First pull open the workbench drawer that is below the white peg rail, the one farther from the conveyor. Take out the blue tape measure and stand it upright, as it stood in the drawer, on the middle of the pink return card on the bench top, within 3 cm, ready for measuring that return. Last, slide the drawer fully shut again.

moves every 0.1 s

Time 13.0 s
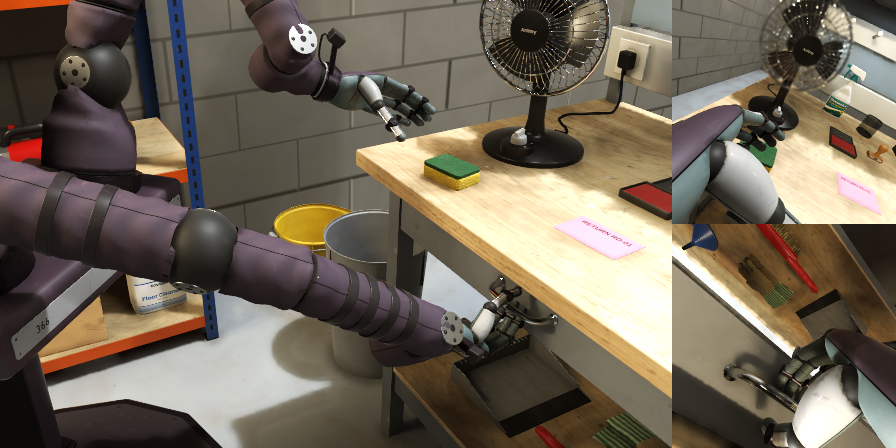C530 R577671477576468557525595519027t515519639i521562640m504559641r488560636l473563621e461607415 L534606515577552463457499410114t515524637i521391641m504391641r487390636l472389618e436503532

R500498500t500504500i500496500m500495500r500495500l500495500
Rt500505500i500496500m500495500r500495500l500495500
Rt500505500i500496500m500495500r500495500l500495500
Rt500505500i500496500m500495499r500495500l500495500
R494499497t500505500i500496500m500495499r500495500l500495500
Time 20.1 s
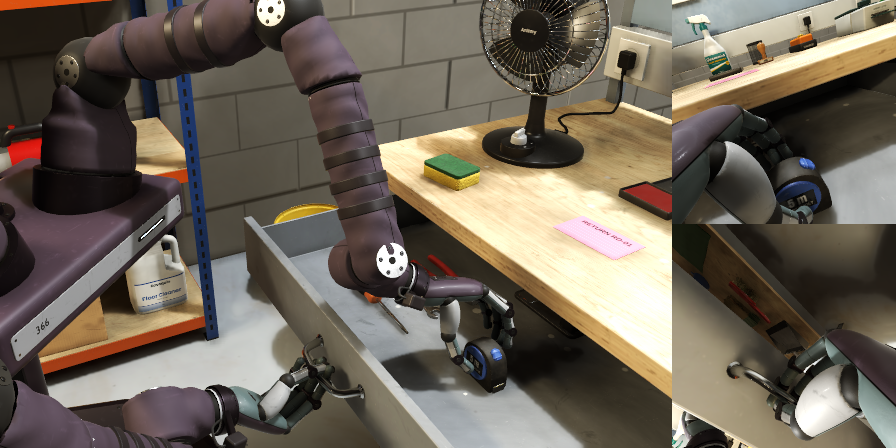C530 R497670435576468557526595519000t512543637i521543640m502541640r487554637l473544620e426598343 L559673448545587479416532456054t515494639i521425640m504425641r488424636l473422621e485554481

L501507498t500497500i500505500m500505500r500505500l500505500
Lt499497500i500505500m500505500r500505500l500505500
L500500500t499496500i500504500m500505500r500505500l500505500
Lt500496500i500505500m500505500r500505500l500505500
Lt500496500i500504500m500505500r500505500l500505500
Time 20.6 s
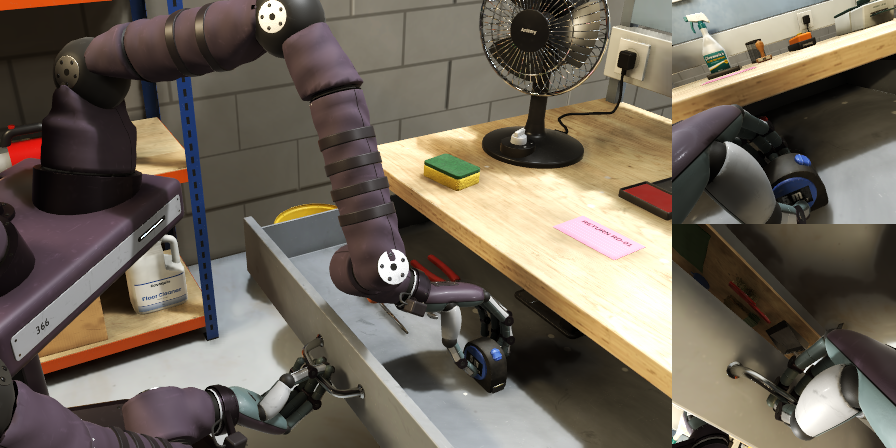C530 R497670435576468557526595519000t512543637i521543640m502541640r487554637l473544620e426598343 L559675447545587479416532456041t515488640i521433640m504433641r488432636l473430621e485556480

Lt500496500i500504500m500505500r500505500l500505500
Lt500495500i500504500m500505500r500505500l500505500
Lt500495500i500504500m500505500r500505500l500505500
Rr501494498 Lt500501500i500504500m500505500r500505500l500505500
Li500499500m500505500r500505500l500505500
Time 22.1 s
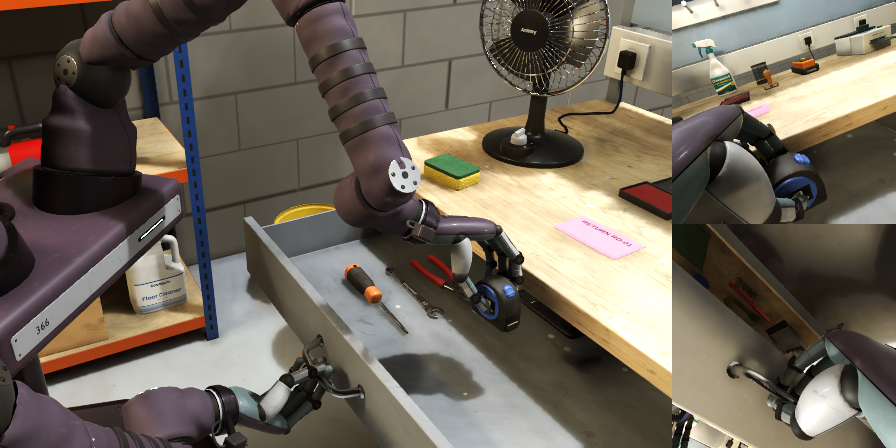C530 R497670435576468557526595519000t512543637i521543640m502541640r487554638l473544620e426598343 L561645449543587478415532458027t516482640i520439640m504441640r488443636l473443621e477535488

L511444512
L521451519499502502500
L531461527499503502500
L539470532499503502500
L544480536499503501500t499472493r500503499
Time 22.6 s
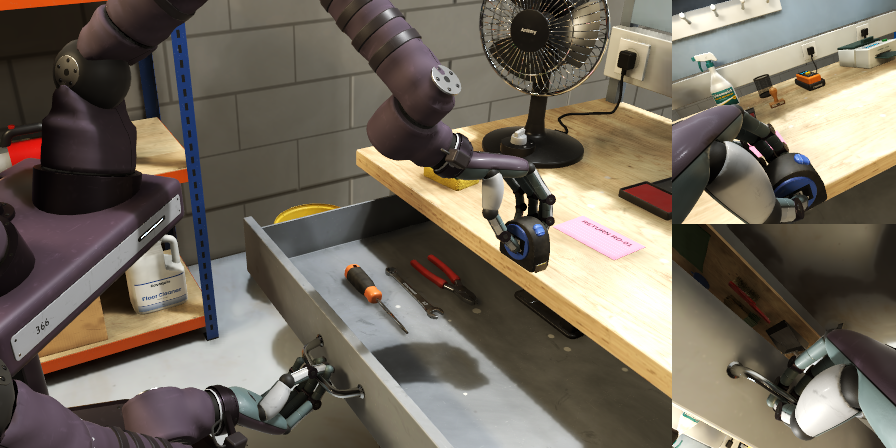C530 R497670435576468557526595519000t512543637i521543640m502541640r487554638l473544620e426598343 L573626459540589476412528461027t516482640i520439640m504441640r488443636l473443621e472524500

L547488538499502501500
L548494539499502501500
L549498540499502501500
L548500539499502501500
Rr501494498 L547501537
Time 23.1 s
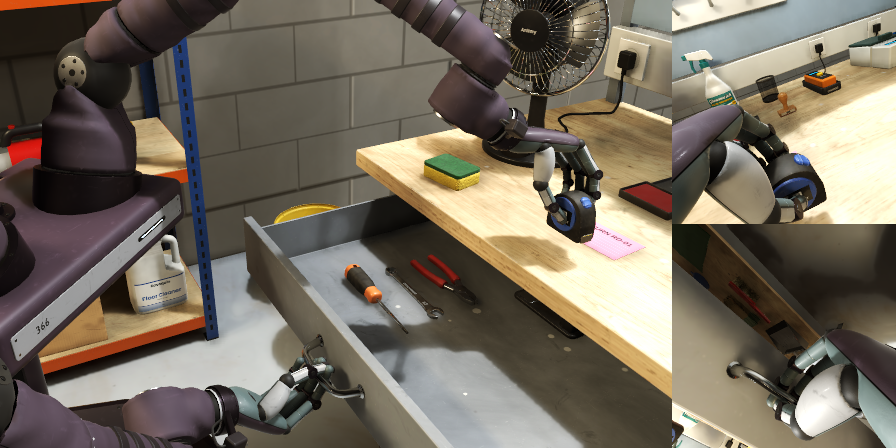C530 R497670435576468557526595519000t512543637i521543640m502541640r487553638l473544620e426598343 L595625476537589474411526463027t515482640i520439640m504441641r487443636l473443621e479533508

L541503533499501500500
L535507528
L526510523
L519511517
L512509511
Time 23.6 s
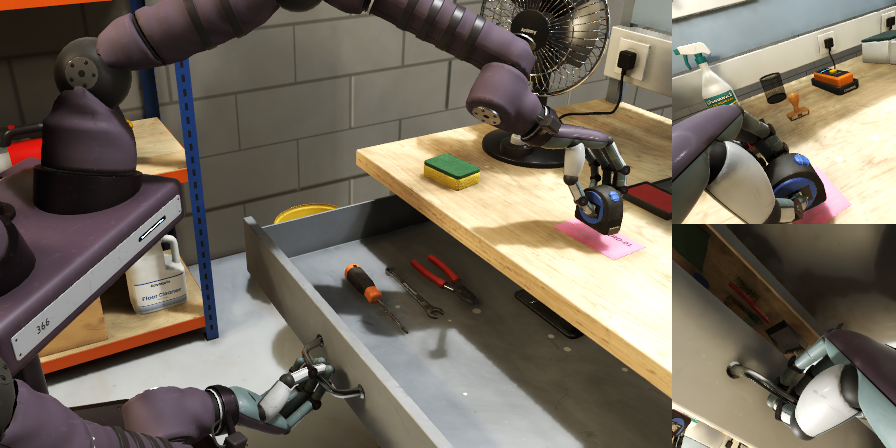C530 R497670435576468557526595519000t512543637i521543640m502541640r487553638l473544620e426598343 L609629488536589473410525464027t515482640i520439640m504441641r487442636l473443621e486548521

L507506507
L503502503
hold
hold
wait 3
Rl501500500 L498498498
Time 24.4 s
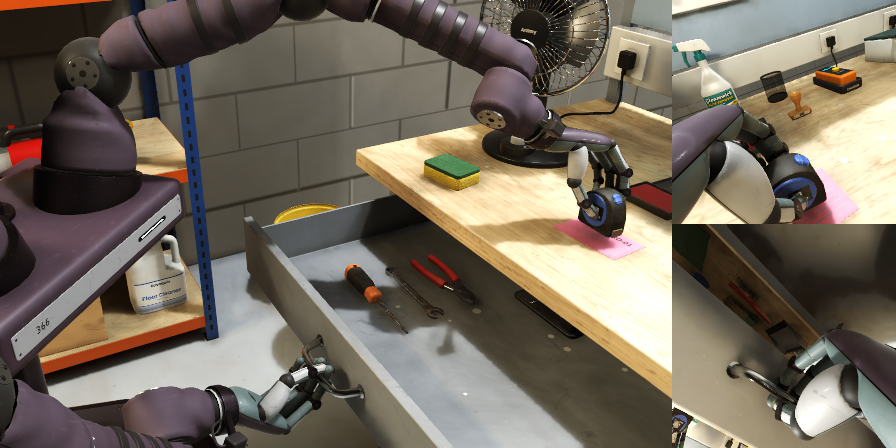C530 R497670435576468557526595519000t512543637i521543640m502541640r487553638l473543620e426598343 L610631489537589473410526464027t515482640i520439640m504441641r487442636l473443621e487552522

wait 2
Rl499500500
hold
Rl499502501
hold
L499500501
Rl500501500 L500502501
L501504502
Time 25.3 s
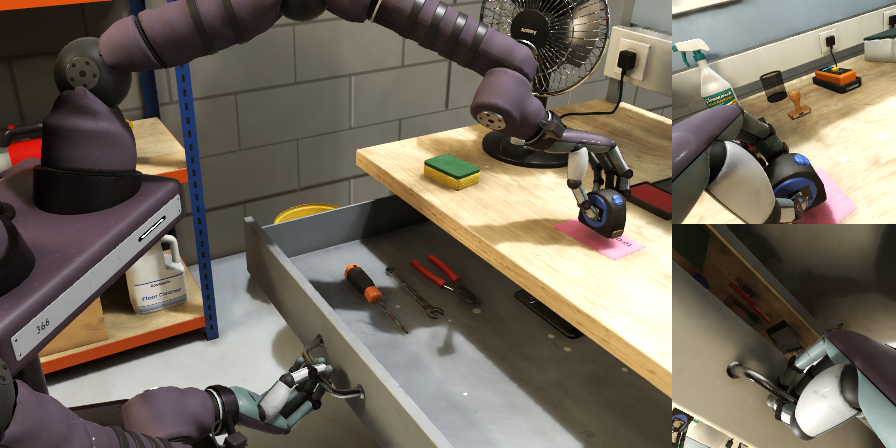C530 R497670435576468557526595519000t512543637i521543640m502541640r487553638l473543620e426598343 L610632489536589473410526464027t515482640i520439640m504441641r487442636l473443621e488552522

L501504501
L500505501
L500505501
L500505501
L499504501
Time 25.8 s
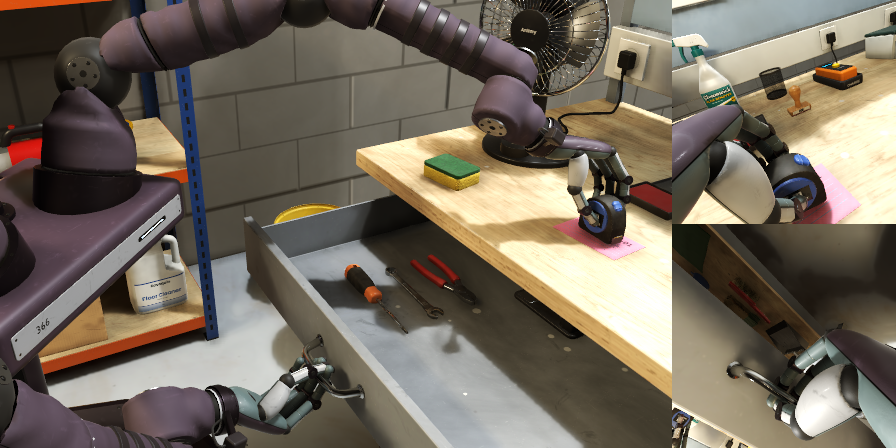C530 R497670435576468557526595519000t512543637i521543640m502541640r487553638l473544620e426598343 L611635489536589473410526464027t515482640i520439640m504441641r487442636l473443621e489555522

L499504500
L498505499
L498506499
R499499500500500500500 L499498500
Lt499473493i500514496r501504498
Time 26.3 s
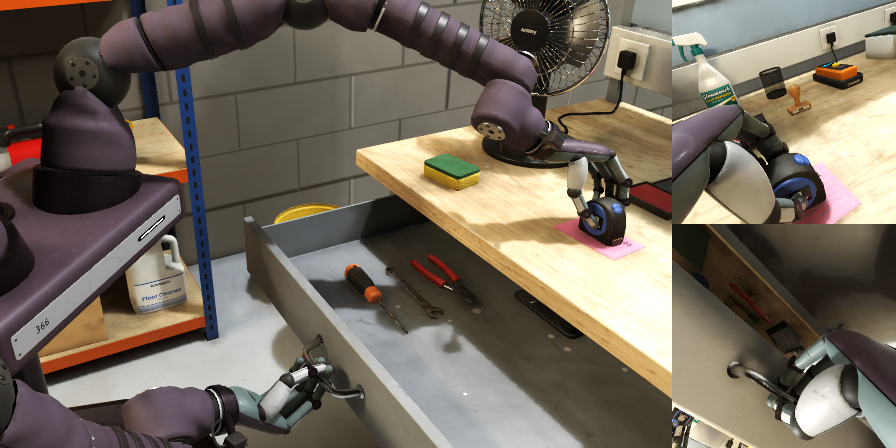C530 R497670435576468557526595519000t512544637i521543640m502541640r487553638l473544620e426598343 L611636489537589473410526464027t515482640i520439640m504441640r487443636l473443621e489556521

L499498500
hold
Rt507529485
hold
L498499499t499479495i500510496m500505498r500503499
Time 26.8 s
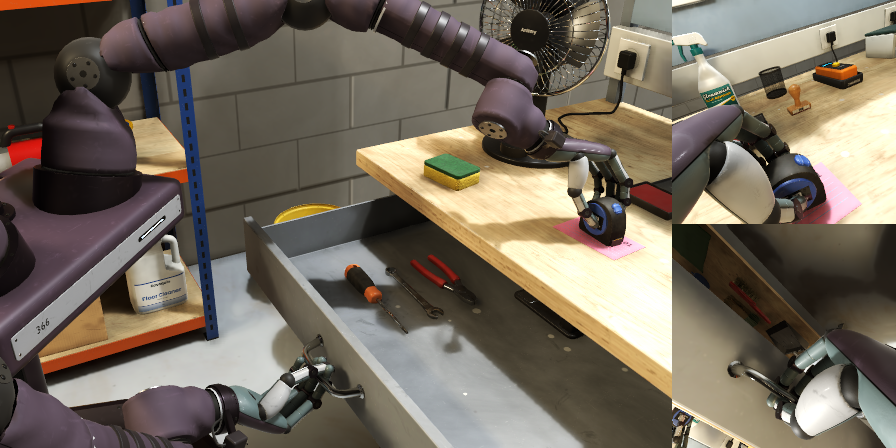C530 R497670435576468557526595518000t512545637i521544640m502541640r487553638l473543620e426598343 L612635489537589473410526464027t514482640i521439641m504441640r488442636l473443621e489556522

R500500500 Lt500493499i500503499m500502500r500501500
Lt500501500i500499500m500499500r500499500l500499500
R503499501 Lt500503500i500497500m500497500r500497500l500496500
R505498502 L498499501t500504500i500495500m500495500r500495500l500494500
R507497503 L497495502t501514499i500483499m500482499r500483500l500484501
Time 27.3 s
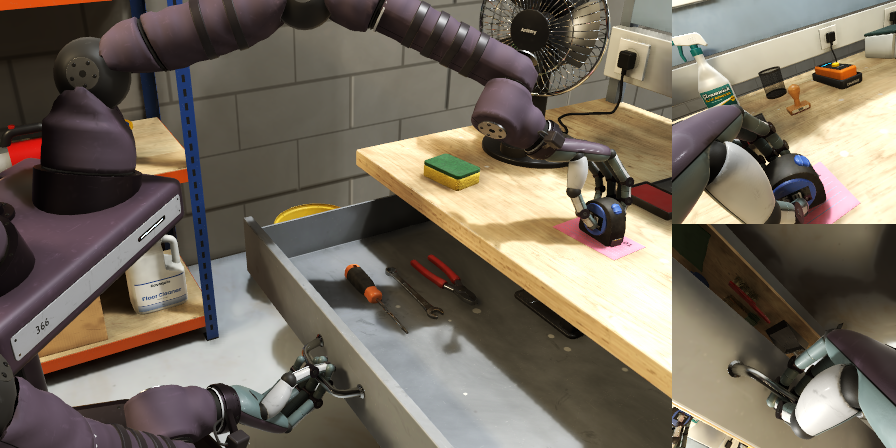C530 R498670435576469557525595518000t512545637i521543639m502541640r487552638l473542619e426598343 L611635489537589473410526464038t514487640i521434641m504436641r487437636l473437621e489555521

R509496503r501492496 L495490504t501514500i500481500m500483500r501485500l500477500
R511496504 L491480506t500509500i500487500m500486500r500487500
R513495505 L487473508t500502500r500491500l500490499
R518495508 L479468509
R525495512i497482490 L472467510
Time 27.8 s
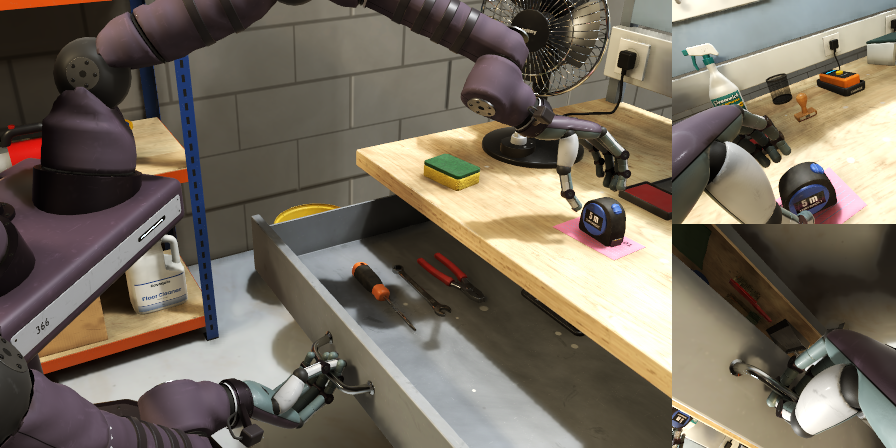C530 R502669438575469558525595518000t512547636i521544640m502541640r487551637l473541618e428597345 L606625492537589473411526464066t515499640i521418640m504418641r488417636l473415621e485547524

R537495518 L463466510
R547495523 L456467511
R555495527 L453468511
R559495530 L454471510
R560497531l499505503 L463477507
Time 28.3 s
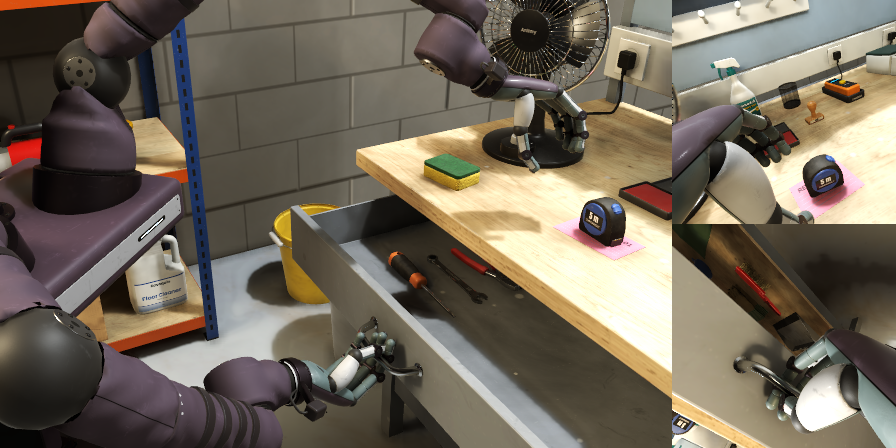C530 R523668448575468558526595519000t513555633i521540638m503536637r488546635l474539617e439600355 L587611497537589473411526464066t515499640i521418640m504418641r488417636l473415621e470525527

R559499531t506518490i497487492 L473484505
R560499531i497487493m501496498 L485492502
R559499531
R559499531
R559499532
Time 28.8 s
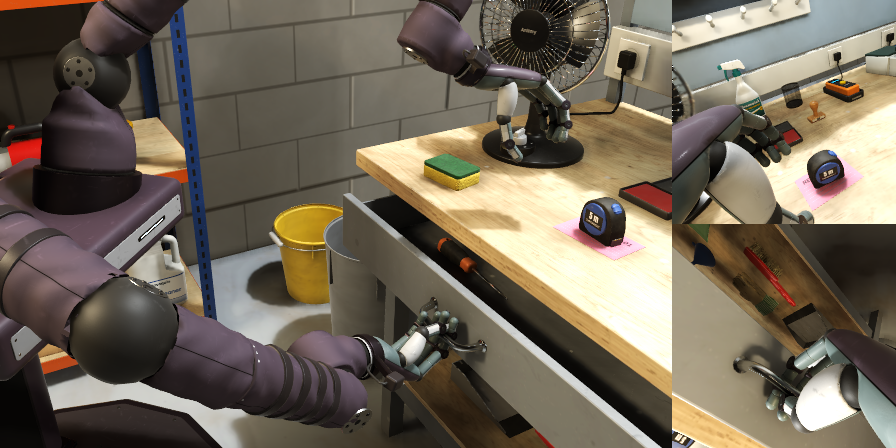C530 R549668462575468558526595519000t513555633i521540638m503536637r488546635l474539618e452604373 L582608498537589473410526464066t515499640i521418640m504418641r488417636l473415621e464519528

R559499532
R557499531
R552499528l498506503
R544499524
R533499519
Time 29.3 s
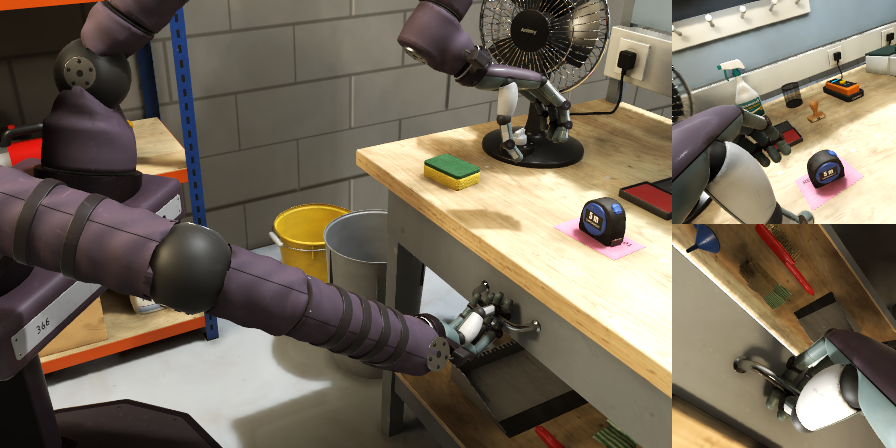C530 R572668474575468558526595519000t513555633i521540638m503536637r488546635l473539618e461604400 L582608498537589473410526464066t515499640i521418640m504418641r488417636l473415621e464519528

R524499514m502495497
R517499510i497487493
R513499508
R509499505i497490495m500499501
R506498504r501497499
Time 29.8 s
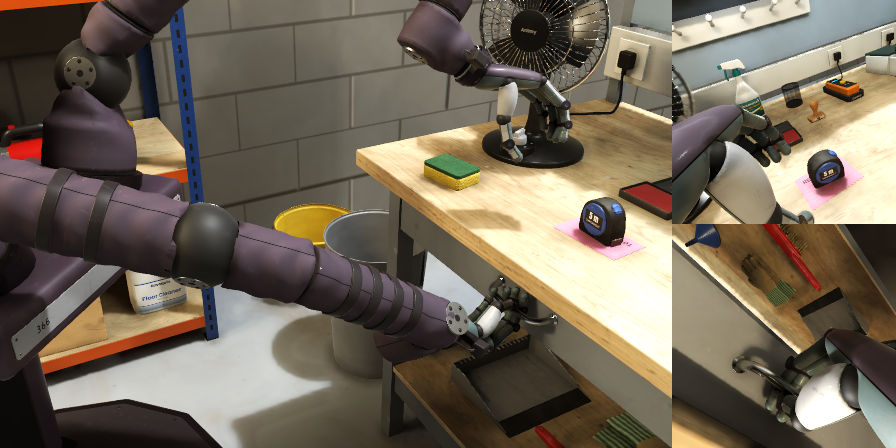C530 R578668477575468558525595519000t516555633i521538637m505533634r488545634l473538617e462606415 L582608498537589473410526464066t515499640i521418640m504418641r488417636l473415621e464519528

hold
hold
Ri497488493l499507504
R504497502
L499499500
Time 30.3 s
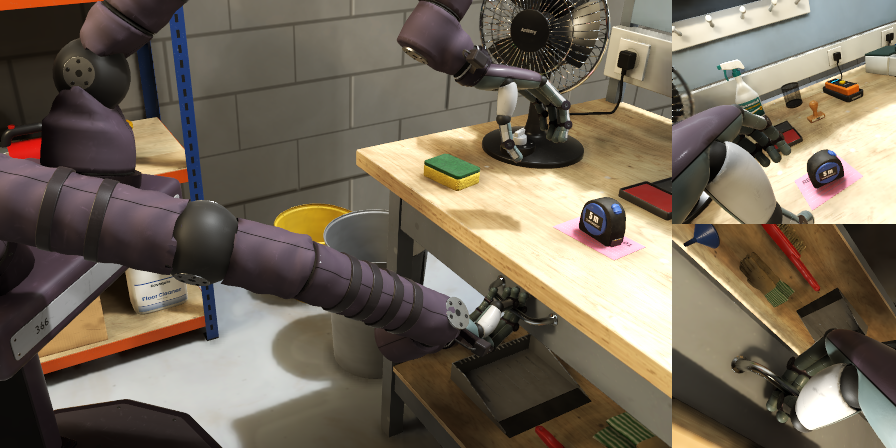C530 R578668478575469559524595519000t515555633i520538637m505533634r489544634l474537617e462606416 L582608498537589473410526464066t515499640i521418640m504418641r488417636l473415621e464520528

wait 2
Rt502509495i499494497l499504502
R503497501t501500500i500499500m500501500r500500501l500501500 L499499500
R502497500t500498500i500502500m500502500r500502500l500503500
R501496499t500496500i500504500m501505500r500505500l499506501
R500496498t500484503i500511501m501509501r500510500l498518504
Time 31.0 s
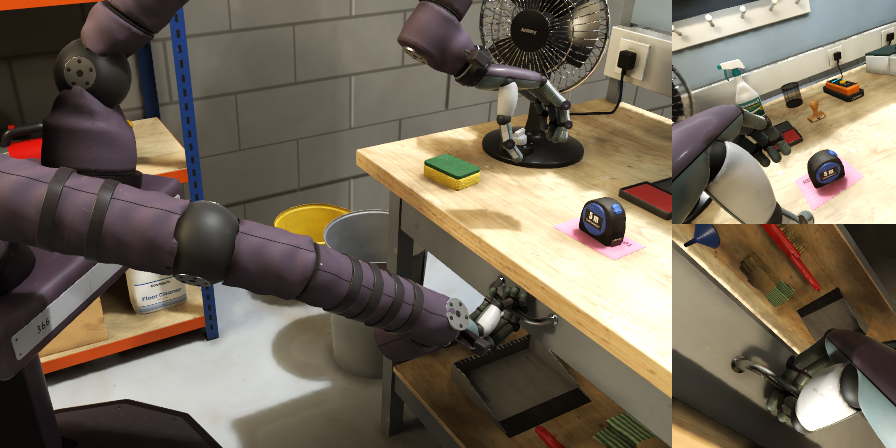C530 R578668478575469558525595519000t515555633i521539636m505534633r489546634l474536614e462605416 L582608498536589473410526464066t515499640i521418640m504418641r488417636l473415621e464520528

R499496497t500466506i501526504m501530507r499522501l496535505
R499497497t500457508i502539506m500537509r499527502l497551504
R499500498t498452509i501548507m499544511r499526501l499556502
R498504497t498451510i501551509m498542513r500514500l500549503
R497507496t496446510i501551509m497546515r500507500l501547502
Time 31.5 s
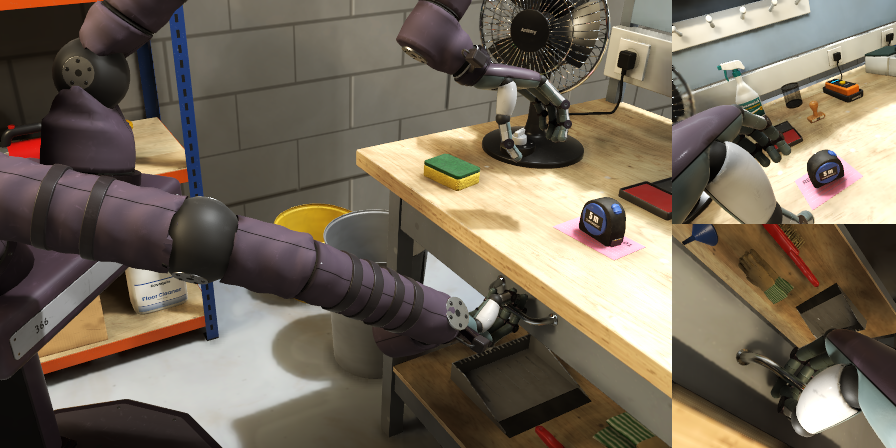C530 R577665477575468558524595521014t514537636i523572640m504561636r487580636l474555616e463602412 L582608498537589473410526464066t515499640i521418640m504418641r488417636l473415621e464520528

R493512492t499464502i499522501m498529506l502545500
R489514488t501475500i499507500m500504500l502546499
R484505488t503492500i500491500m501496499l500518498
R473504484t501499500i500489500m501495499l500495502
R462501480t500502500l500488503
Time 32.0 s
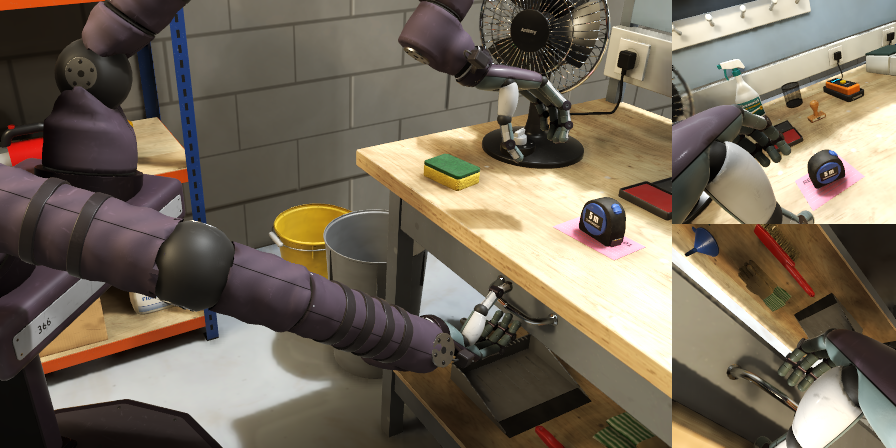C530 R571670472576469557525595519069t514500639i522586641m503583641r488583636l473599618e461605401 L583608498536589473410526464066t515499640i521418640m504418641r488417636l473415621e464519528

R455499478t500501501i500496500l500487503
R450497477t501501501m501499500e477508440 L499499499
R449497478l500496501e477504447
R456497482 Le502501498
R466499486
